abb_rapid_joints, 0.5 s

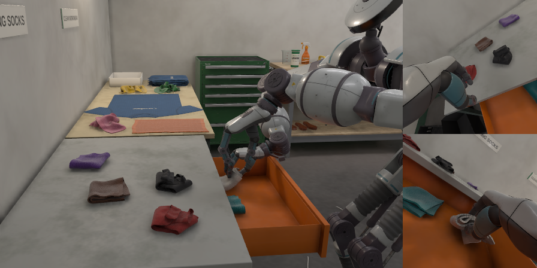R joints 88 58 -108 129 -26 -77 107, 602 -181 721, 51 -1 -86, 86 -1 51, 8, tips 22 44 152, 30 71 154, 5 72 154. L joints 119 66 -88 125 56 -75 67, 684 259 975, 0 0 -100, -100 -7 0, 34, tips 21 -31 153, 30 -85 154, 6 -85 155. Torso joints 395. Base. Camera 947 1321 1394, -13 -94 -30, -99 13 1
T_ROB_R: MoveAbsJ [87.6,57.7,-107.5,129.0,-25.7,-76.5,107.2], vmax, fine, tool0;
T_ROB_R: g_MoveTo 7.5;
T_ROB_R: Set_thumb [21.9,43.7,152.3];
T_ROB_R: Set_index [29.7,71.3,154.2];
T_ROB_R: Set_middle [5.4,72.0,153.7];
T_ROB_L: MoveAbsJ [119.0,65.6,-88.2,124.8,56.3,-75.0,67.2], vmax, fine, tool0;
T_ROB_L: g_MoveTo 33.7;
T_ROB_L: Set_thumb [21.4,-31.0,153.1];
T_ROB_L: Set_index [29.7,-85.0,154.4];
T_ROB_L: Set_middle [5.9,-85.3,154.6];
Set_torso [394.9];
Set_base [0.0,0.0,0.0];

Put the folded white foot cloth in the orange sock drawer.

T_ROB_R: MoveAbsJ [87.1,58.0,-107.3,129.6,-19.7,-75.2,105.4], vmax, fine, tool0;
T_ROB_R: g_MoveTo 0.0;
T_ROB_R: Set_thumb [22.8,53.0,149.9];
T_ROB_R: Set_index [29.4,63.9,151.8];
T_ROB_R: Set_middle [5.6,70.2,153.0];
T_ROB_L: g_MoveTo 33.8;
T_ROB_L: Set_thumb [21.5,-30.6,153.2];
T_ROB_L: Set_index [29.7,-84.8,154.4];
T_ROB_L: Set_middle [5.9,-85.5,154.7];
